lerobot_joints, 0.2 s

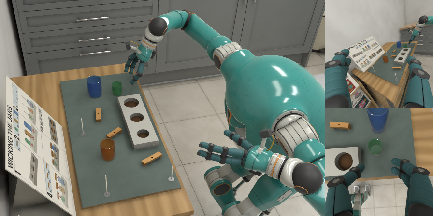R joints 22 93 35 132 -95 91 -39, 447 -363 89, 45 -2 -89, -5 -100 0, 61, tips 0 -41 145, 12 36 146, -12 37 146. L joints 5 71 74 129 -46 53 -129, 386 295 312, 61 -79 -7, -76 -56 -33, 126, tips 0 75 145, 12 -74 147, -12 -74 147. Torso joints 305. Camera 784 960 1040, -26 -73 -64, -95 31 4
{"right_j1.pos": 22.0, "right_j2.pos": 92.7, "right_j3.pos": 35.2, "right_j4.pos": 132.3, "right_j5.pos": -94.9, "right_j6.pos": 90.7, "right_j7.pos": -39.0, "right_grip.pos": 48, "right_thumb_x.pos": 0.0, "right_thumb_y.pos": -41.5, "right_thumb_z.pos": 145.5, "right_index_x.pos": 11.5, "right_index_y.pos": 36.4, "right_index_z.pos": 146.4, "right_middle_x.pos": -11.5, "right_middle_y.pos": 36.5, "right_middle_z.pos": 146.4, "left_j1.pos": 4.9, "left_j2.pos": 70.9, "left_j3.pos": 73.6, "left_j4.pos": 128.7, "left_j5.pos": -46.4, "left_j6.pos": 53.1, "left_j7.pos": -129.0, "left_grip.pos": 100, "left_thumb_x.pos": 0.0, "left_thumb_y.pos": 75.1, "left_thumb_z.pos": 145.5, "left_index_x.pos": 11.5, "left_index_y.pos": -74.1, "left_index_z.pos": 146.5, "left_middle_x.pos": -11.5, "left_middle_y.pos": -74.1, "left_middle_z.pos": 146.5, "t1.pos": 305.0}

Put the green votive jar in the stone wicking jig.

{"right_j1.pos": 22.3, "right_j2.pos": 93.0, "right_j3.pos": 34.6, "right_j4.pos": 131.3, "right_j5.pos": -94.6, "right_j6.pos": 89.7, "right_j7.pos": -41.2, "right_grip.pos": 51, "right_thumb_x.pos": 0.0, "right_thumb_y.pos": -41.4, "right_thumb_z.pos": 145.5, "right_index_x.pos": 11.5, "right_index_y.pos": 40.8, "right_index_z.pos": 146.3, "right_middle_x.pos": -11.5, "right_middle_y.pos": 40.8, "right_middle_z.pos": 146.3, "left_j1.pos": 4.9, "left_j2.pos": 70.9, "left_j3.pos": 73.5, "left_j4.pos": 128.7, "left_j5.pos": -46.4, "left_j6.pos": 53.1, "left_j7.pos": -129.0, "left_grip.pos": 100, "left_thumb_x.pos": 0.0, "left_thumb_y.pos": 75.2, "left_thumb_z.pos": 145.4, "left_index_x.pos": 11.5, "left_index_y.pos": -74.1, "left_index_z.pos": 146.5, "left_middle_x.pos": -11.5, "left_middle_y.pos": -74.1, "left_middle_z.pos": 146.5, "t1.pos": 305.0}
